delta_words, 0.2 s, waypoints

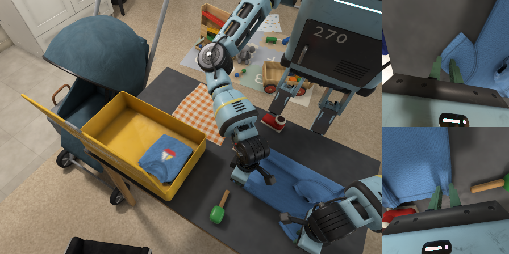R 173 791 325, 0 100 0, -52 0 -85, 18. L 332 791 133, 0 100 0, 52 0 85, 20. Base. Camera 806, 0 82 57, 100 0 0

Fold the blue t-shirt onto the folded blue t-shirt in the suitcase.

R right 1 down 2 away 3 tipaway 0 close 1 L right 2 down 1 away 2 tipaway 0 close 1 B500500500
